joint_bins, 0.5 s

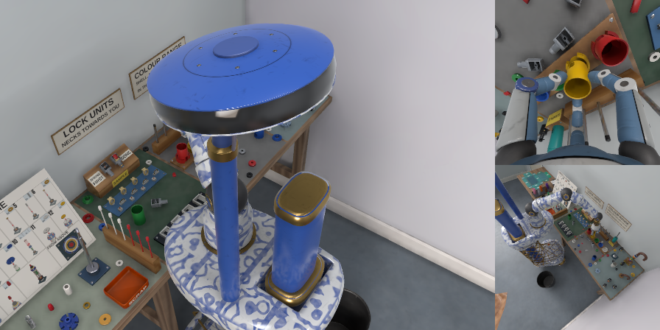R joints 28 61 -20 69 22 54 -74, 515 -367 104, 0 0 -100, 92 39 0, 37, tips 0 -26 146, 23 13 146, -23 13 146. Torso joints 584. Base. Camera -475 653 1376, 40 -56 -72, -81 -58 0

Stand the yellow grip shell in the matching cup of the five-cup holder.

128 129 128 127 129 127 130 40 128 128 128 128 128 128 128 128 128 128 128 128 128
